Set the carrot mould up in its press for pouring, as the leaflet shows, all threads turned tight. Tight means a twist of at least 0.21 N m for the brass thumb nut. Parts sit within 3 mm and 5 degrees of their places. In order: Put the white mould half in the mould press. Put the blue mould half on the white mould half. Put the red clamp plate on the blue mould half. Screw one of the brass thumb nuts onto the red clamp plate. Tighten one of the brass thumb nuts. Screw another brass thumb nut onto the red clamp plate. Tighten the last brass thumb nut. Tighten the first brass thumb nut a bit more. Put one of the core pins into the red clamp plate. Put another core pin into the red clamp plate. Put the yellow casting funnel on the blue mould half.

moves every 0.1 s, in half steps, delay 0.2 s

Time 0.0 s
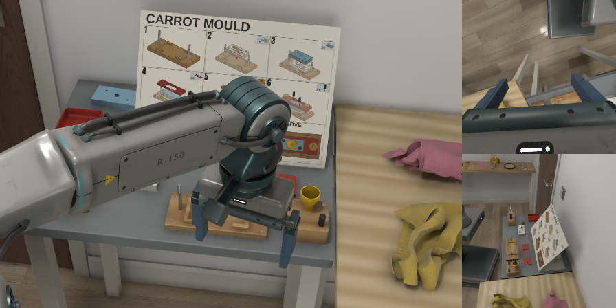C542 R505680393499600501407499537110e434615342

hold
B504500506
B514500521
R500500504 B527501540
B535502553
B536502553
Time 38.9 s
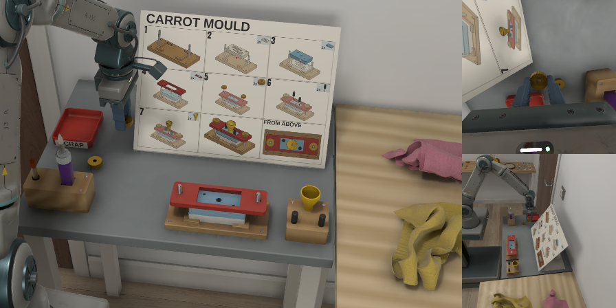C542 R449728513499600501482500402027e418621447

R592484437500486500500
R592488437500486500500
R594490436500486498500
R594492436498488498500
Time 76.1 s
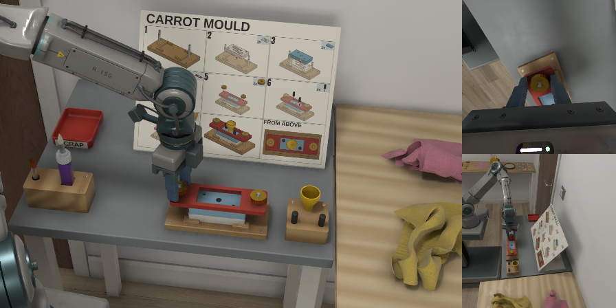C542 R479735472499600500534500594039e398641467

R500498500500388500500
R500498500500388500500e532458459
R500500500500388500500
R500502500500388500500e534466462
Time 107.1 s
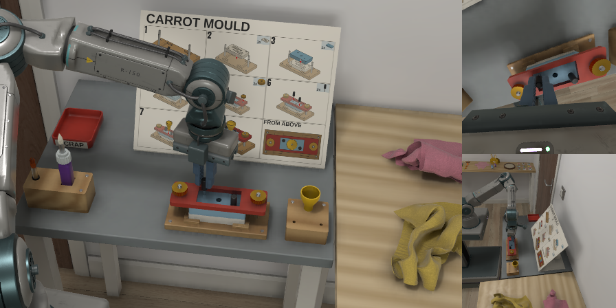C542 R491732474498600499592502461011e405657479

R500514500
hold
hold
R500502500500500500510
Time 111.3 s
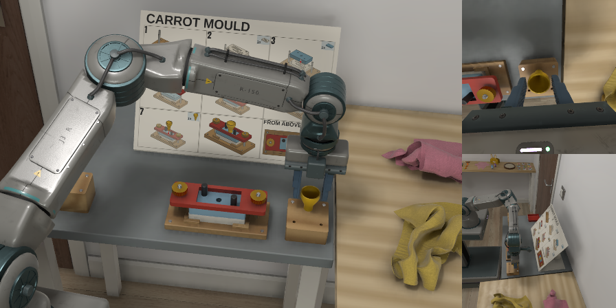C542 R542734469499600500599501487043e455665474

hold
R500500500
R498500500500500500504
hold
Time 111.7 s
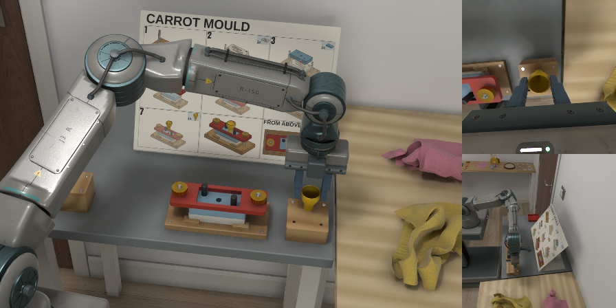C542 R542734469499600500599501487037e455665474

R500500500
hold
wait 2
R500482500
R498464500
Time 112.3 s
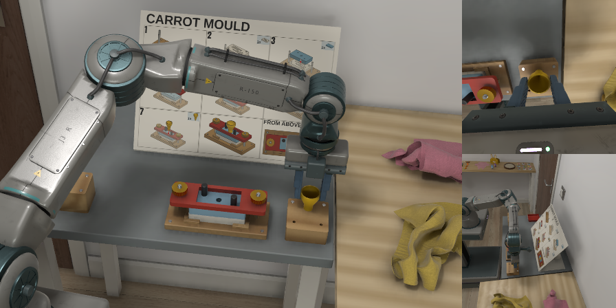C542 R542734469499600500599501487038e454665474

R490454501500496500500
R479452506500492500500
R455452513500486500500
R433458517500480500500e433466509
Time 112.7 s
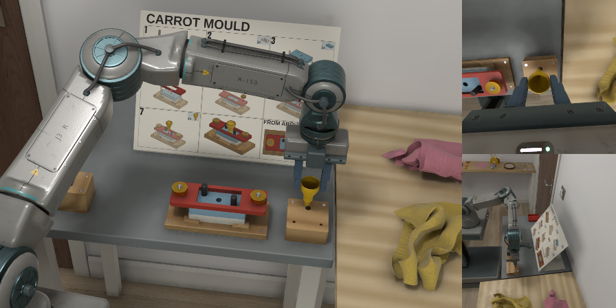C542 R541726469499600501599501489038e453662473

R415470518500474500500e417468510
R405482515498468502500e408466505
R400494506498466502500e405464499
R401506498500466502500e409466493
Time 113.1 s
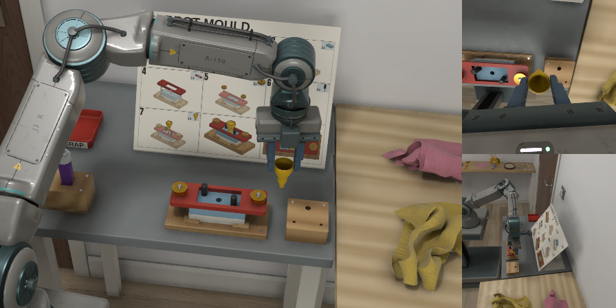C542 R523718473500600501600500509038e435652475

R410516489500470502500e419470490
R424520481498472500500e432476487
R444518481498478500500e450482487
R462512486500486502500e469488489
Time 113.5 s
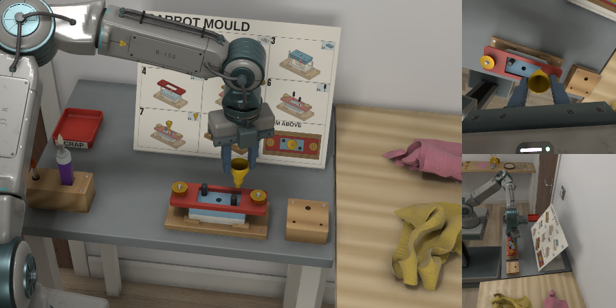C542 R503721472499600500595500532038e417645473

R481506492500492502500
R494502497
hold
hold
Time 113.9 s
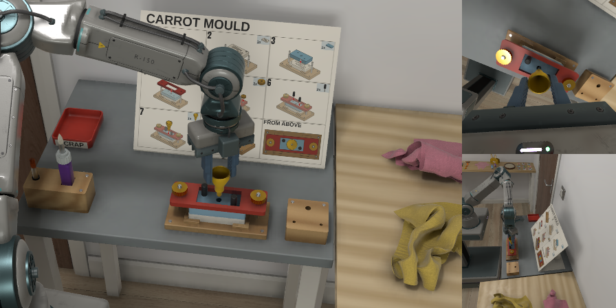C542 R498723470499600500592501539038e412644471

R500510502
R500522502500500498500
R500524502
R500518502
R500516500
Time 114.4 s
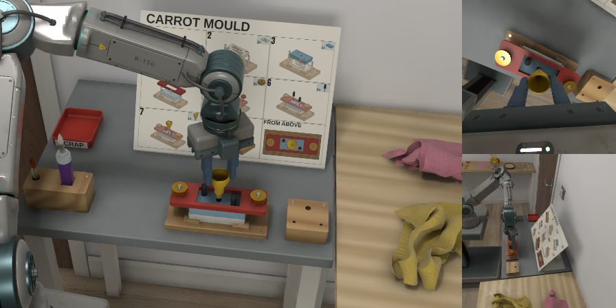C542 R498726470499600500592501539038e413645472

R500516500
R500514500
R500512500
R500508500
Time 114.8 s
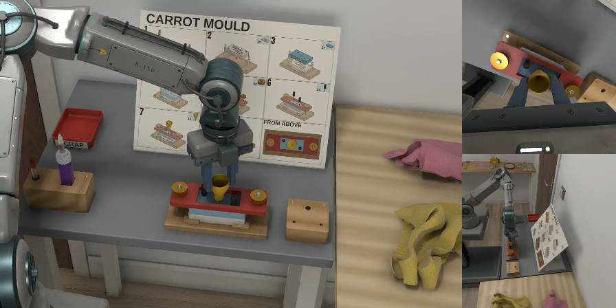C542 R498729470500600500592500538038e413646473

hold
hold
R500502500500500500510
hold
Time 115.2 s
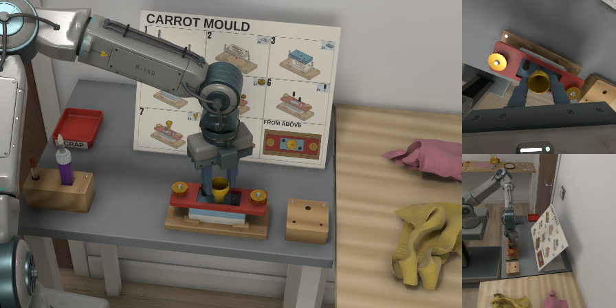C542 R498730470500600500592500538038e413646473

hold
hold
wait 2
R500484500
R500466500
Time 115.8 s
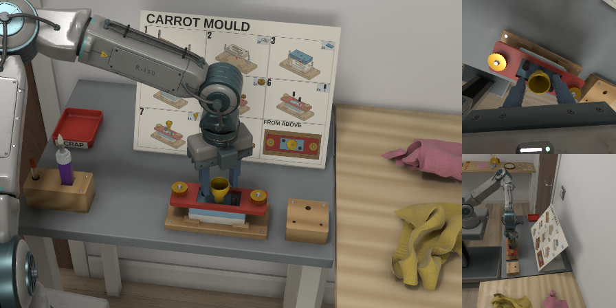C542 R498730470500600500592500538048e413646473

R500446500e491484489
R500434500e489482487
R500428500e490478483
R500432498
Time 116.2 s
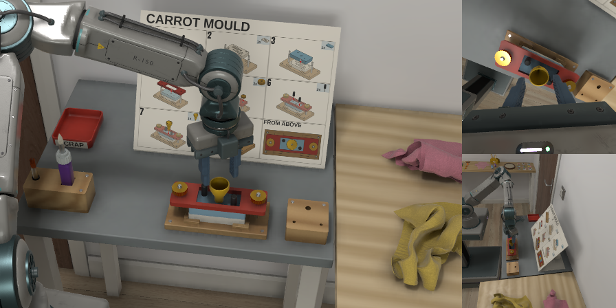C542 R498722470500600500592500538048e412644472

R500448498
R500466500
R500484500
hold
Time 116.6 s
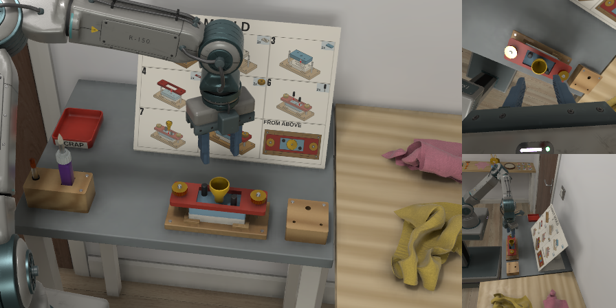C542 R498709470500600500592500539048e410639468

hold
R500500500500502500500
hold
hold
hold
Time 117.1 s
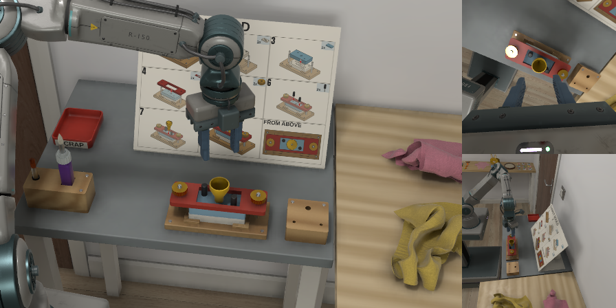C542 R498708470500600500593500538048e410639467

hold
hold
hold
hold
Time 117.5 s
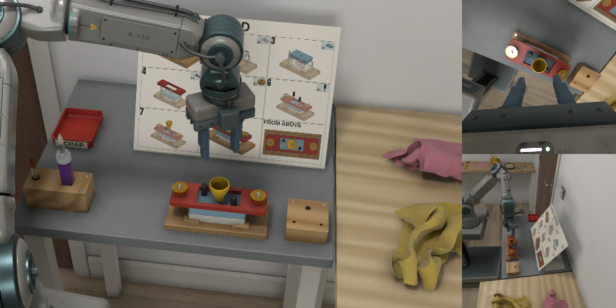C542 R498708470500600500593500538048e410639467

hold
hold
hold
hold
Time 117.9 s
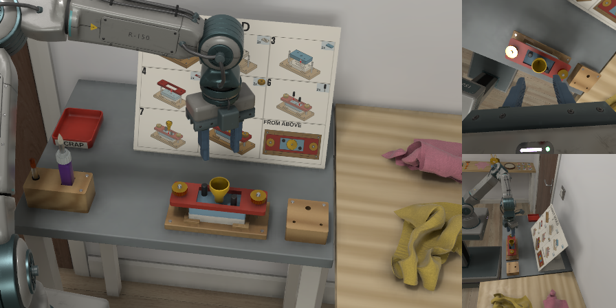C542 R498708470500600500593500538048e410639467

done
